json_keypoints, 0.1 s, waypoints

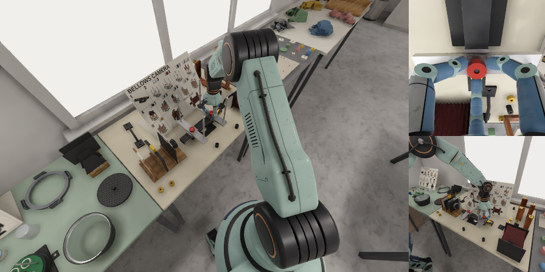R 570 -145 85, 1 0 -100, 98 -18 1, 30, tips 0 -24 146, 21 12 146, -20 11 146. Base. Camera 33 177 771, 50 -26 -83, -46 -89 0
{"arm": {"points": [568.8, -144.5, 204.6, 545.2, -140.3, 84.4, 594.9, -149.2, 84.9], "thumb": [0.0, -23.6, 146.5], "index": [20.5, 11.8, 146.3], "middle": [-19.7, 10.7, 146.0]}, "base": [0.0, 0.0, 0.000]}

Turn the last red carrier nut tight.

{"arm": {"points": [570.2, -143.8, 205.3, 549.9, -159.7, 85.2, 591.8, -127.9, 85.4], "thumb": [0.0, -23.1, 146.4], "index": [21.7, 12.8, 146.3], "middle": [-20.3, 11.6, 146.0]}, "base": [0.1, 0.0, 0.000]}
